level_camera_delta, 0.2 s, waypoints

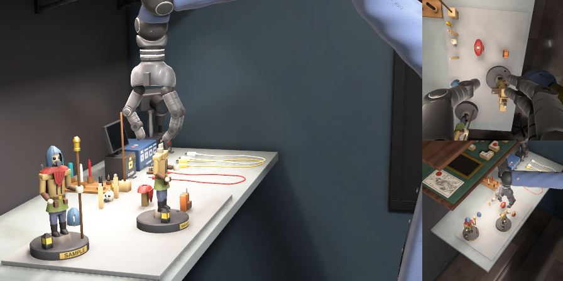R -145 318 1668, 0 100 0, 97 0 -26, 51, tips 0 -38 177, 15 36 179, -15 36 178. Base. Camera 548, 0 20 98, 100 2 0

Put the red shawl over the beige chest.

R478572568500500499501t500500500i500500500m500500500 B500500500
